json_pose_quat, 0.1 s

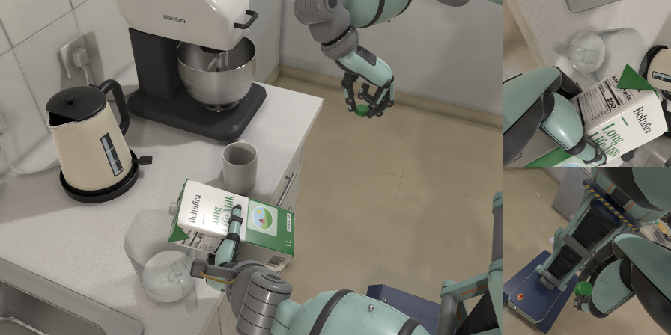R 480 48 250, -1 0 -100, -99 -15 1, 18, tips 16 29 124, 24 62 125, 6 62 125, -10 43 56. L 619 370 180, 42 -91 -8, -31 -23 92, 53, tips 13 -1 126, 21 -70 126, 4 -70 126, -13 -70 123. Camera 412 740 761, 28 -64 -71, -92 -40 0
{"right": {"position": [0.480, 0.048, 0.250], "rotation": [0.003, 0.758, -0.653, -0.003], "gripper": 0.018, "thumb": [0.016, 0.029, 0.124], "index": [0.024, 0.062, 0.125], "middle": [0.006, 0.062, 0.125], "ring": [-0.010, 0.043, 0.056]}, "left": {"position": [0.619, 0.370, 0.180], "rotation": [0.622, 0.735, 0.017, 0.269], "gripper": 0.053, "thumb": [0.013, -0.001, 0.126], "index": [0.021, -0.070, 0.126], "middle": [0.004, -0.070, 0.126], "ring": [-0.013, -0.070, 0.123]}}

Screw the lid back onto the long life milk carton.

{"right": {"gripper": 0.003, "thumb": [0.019, 0.056, 0.114], "index": [0.021, 0.048, 0.120], "middle": [0.005, 0.048, 0.118]}, "left": {"position": [0.622, 0.371, 0.194], "rotation": [0.609, 0.731, -0.017, 0.307], "gripper": 0.038, "thumb": [0.017, -0.047, 0.121], "index": [0.020, -0.040, 0.114], "middle": [0.005, -0.052, 0.119], "ring": [-0.012, -0.060, 0.120]}}
